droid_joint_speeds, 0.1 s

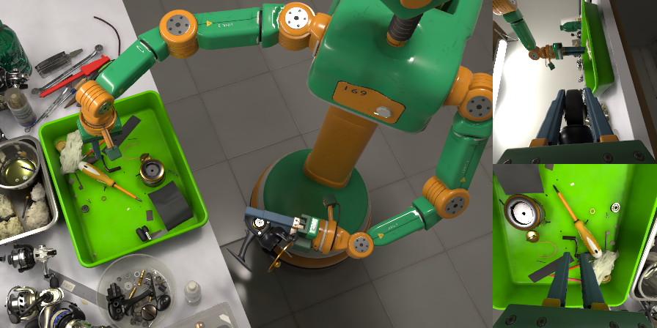R joints 76 69 -83 50 -93 78 -63, 362 -483 64, 5 -6 -100, 69 -72 8, 16. L joints 31 15 -55 71 -47 41 167, 380 -131 111, 13 -99 -1, 0 1 -100, 32. Torso joints 742. Camera 765 -56 1261, -39 -10 -92, -39 92 6

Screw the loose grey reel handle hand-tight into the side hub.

[-0.02, -0.01, -0.11, -0.02, 0.08, -0.10, 0.00, 0.80, -0.04, -0.04, 0.03, -0.10, 0.02, 0.06, -0.11, 0.72, 0.020]
